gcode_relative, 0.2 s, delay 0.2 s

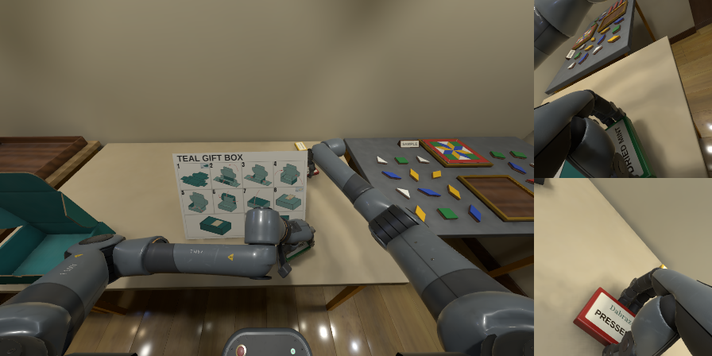R 763 -191 796, 0 -1 -100, 93 37 0, 52, tips 17 12 124, 27 81 125, 6 81 124, -16 80 121. L 362 -88 848, 1 1 -100, -48 88 0, 88, tips 17 6 124, 28 -100 125, 6 -97 125, -17 -98 121. Base. Head 0 45. Camera 131 0 1380, 71 0 -71, 0 -100 0

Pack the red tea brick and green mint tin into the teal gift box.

T1 G91 G1 X0.6 Y-0.4 Z24.8 A0.0 B0.0 C0.0 S36.9
T1 M100 (ring) 0.0 -1.0 -0.9
T2 G91 G1 X0.0 Y0.0 Z0.0 A0.0 B0.0 C0.0 S72.7
